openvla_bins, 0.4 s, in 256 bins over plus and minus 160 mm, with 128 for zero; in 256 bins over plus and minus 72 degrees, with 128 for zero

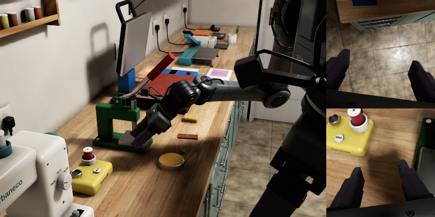R -87 95 1112, -71 67 22, -11 -42 90, 56. L 125 104 389, -25 78 58, 58 -36 73, 94. Base. Camera 643, 0 -91 -42

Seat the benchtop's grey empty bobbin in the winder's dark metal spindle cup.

193 120 164 128 116 121 161 128 128 128 128 128 128 255 128 128 128
